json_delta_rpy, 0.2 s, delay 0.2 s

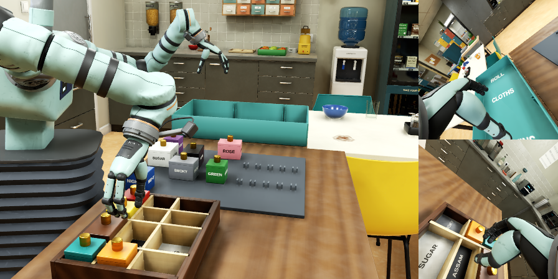R 309 -610 118, 2 1 -100, -63 -78 -2, 31, tips 12 17 105, 19 61 105, 5 62 105. L 564 242 241, 0 0 -100, -100 0 0, 81, tips 13 10 103, 18 -89 104, 3 -90 105. Base. Camera 357 -1286 438, 12 95 -28, 99 -12 1

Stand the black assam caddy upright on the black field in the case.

{"right": {"position": {"x": 16.5, "y": 52.8, "z": 1.2}, "rotation": {"roll": 0.0, "pitch": 0.1, "yaw": 0.2}, "grip": 0.47, "thumb": {"thumb_x": 0.9, "thumb_y": 0.9, "thumb_z": 0.1}}}
